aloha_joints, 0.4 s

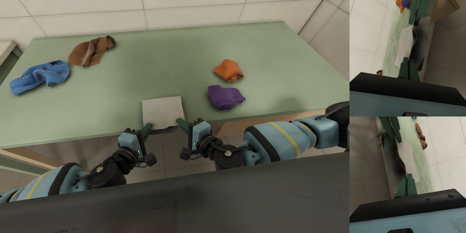R joints 88 43 -110 133 -28 -68 15, 435 -63 835, 82 46 -32, 37 -1 93, 3. L joints 60 41 -80 132 -26 -59 -7, 433 48 829, 82 -47 -33, -38 -1 -92, 3. Torso joints 392. Base. Head -8 58. Camera 188 -9 1280, 52 -7 -85, -14 -99 0
[1.041, 0.720, -1.395, 2.301, -0.449, -1.026, -0.124, 0.02, 1.536, 0.745, -1.914, 2.329, -0.495, -1.179, 0.264, 0.02, 0.392, 0.000, 0.000, 0.000, -0.140, 1.014]

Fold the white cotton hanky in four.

[1.039, 0.721, -1.396, 2.302, -0.454, -1.027, -0.125, 0.05, 1.533, 0.744, -1.914, 2.325, -0.501, -1.180, 0.264, 0.05, 0.392, 0.000, 0.000, 0.000, -0.139, 1.012]
